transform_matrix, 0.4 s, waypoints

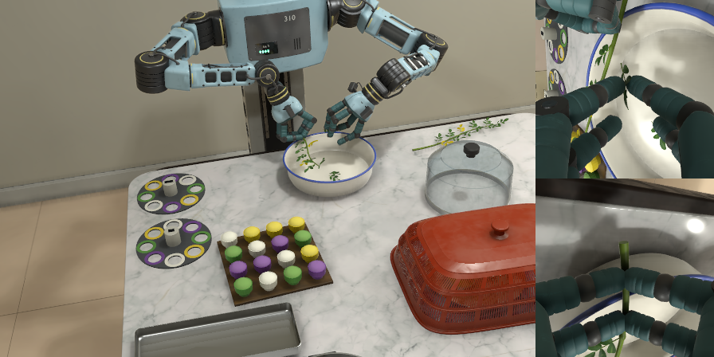R 386 1 815, 20 37 -91, -19 92 33, 0, tips 19 -6 109, 19 6 109, -19 6 109, -19 -6 109. L 457 69 869, -5 -76 -65, -13 65 -75, 1, tips 19 9 132, 19 -8 130, -19 -10 131, -19 32 131. Base. Camera 1951 -304 1786, -82 10 -57, 18 98 -9
right matrix: -0.962 -0.189 0.198 0.386 -0.107 0.924 0.367 0.001 -0.252 0.332 -0.909 0.815; gripper: 0.000; thumb: 0.019 -0.006 0.109; index: 0.019 0.006 0.109; middle: -0.019 0.006 0.109; ring: -0.019 -0.006 0.109
left matrix: -0.990 -0.127 -0.054 0.457 -0.043 0.653 -0.756 0.069 0.131 -0.747 -0.652 0.869; gripper: 0.001; thumb: 0.019 0.009 0.132; index: 0.019 -0.008 0.130; middle: -0.019 -0.010 0.131; ring: -0.019 0.032 0.131
base: 0.000 0.000 0.000

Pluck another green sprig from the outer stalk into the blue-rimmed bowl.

right matrix: -0.963 -0.188 0.195 0.386 -0.107 0.924 0.366 0.000 -0.249 0.331 -0.910 0.813; thumb: 0.019 0.000 0.105; index: 0.019 -0.006 0.098; middle: -0.019 -0.004 0.101; ring: -0.019 0.004 0.102
left matrix: -1.000 -0.003 0.003 0.476 -0.004 0.708 -0.706 0.066 0.000 -0.706 -0.708 0.809; gripper: 0.000; thumb: 0.019 0.005 0.131; index: 0.019 -0.001 0.128; ring: -0.019 0.033 0.131
